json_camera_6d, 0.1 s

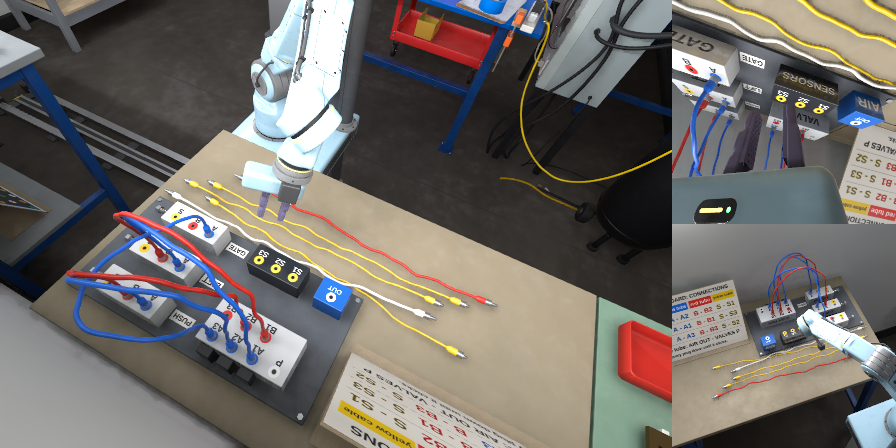R -108 -20 650, -34 72 60, 93 20 30, 26. Camera 665, 9 -56 -82
{"arm": {"position": [-0.108, -0.020, 0.650], "rotation": [-0.093, -0.660, 0.746, 0.934, 0.201, 0.295], "gripper": 0.026}}

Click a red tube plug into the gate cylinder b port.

{"arm": {"position": [-0.112, -0.034, 0.668], "rotation": [-0.175, -0.752, 0.636, 0.910, 0.124, 0.396], "gripper": 0.029}}
